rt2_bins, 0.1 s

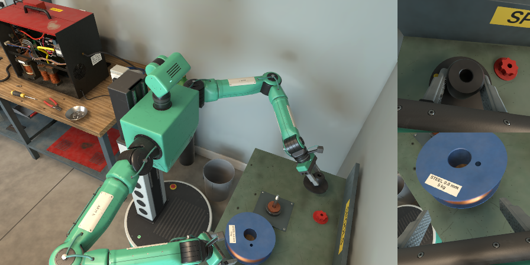R 491 -317 119, 36 60 -71, 86 -51 0, 110. L 748 186 103, 71 -8 -70, -11 -99 0, 50. Base. Camera 623 -787 1204, -32 64 -70, 89 45 0

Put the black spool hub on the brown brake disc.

0 128 128 128 128 128 128 0 125 123 131 128 128 113 163 128 128 128
